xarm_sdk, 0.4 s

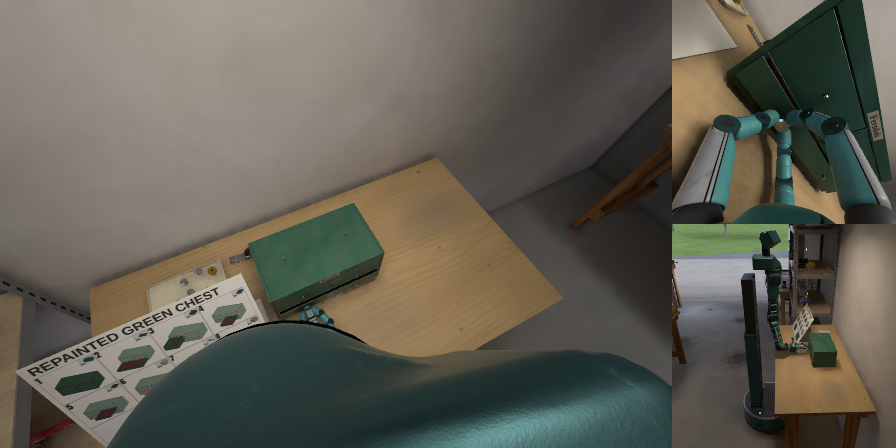R 349 -71 41, 100 -1 -9, 4 -87 50, 13, tips 0 -16 151, 11 6 151, -14 8 151. Base. Head -26 57. Camera 92 -30 876, 49 -23 -84, -43 -90 0
arm.set_servo_cartesian([349.2, -71.3, 41.4, 100.5, -59.5, 80.3])
arm.set_gripper_position(74)
arm.move_thumb(0.0, -15.7, 150.9)
arm.move_index(11.1, 6.4, 151.3)
arm.move_middle(-13.6, 7.9, 151.2)
base.move(0.0, 0.0, 0.0)
head.move(-25.6, 57.4)

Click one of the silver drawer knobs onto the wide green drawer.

arm.set_servo_cartesian([357.5, -70.4, 40.3, 100.8, -59.5, 80.0])
arm.set_gripper_position(120)
arm.move_thumb(0.0, 10.2, 134.9)
arm.move_index(-21.0, -12.6, 124.2)
arm.move_middle(18.5, -12.2, 124.8)
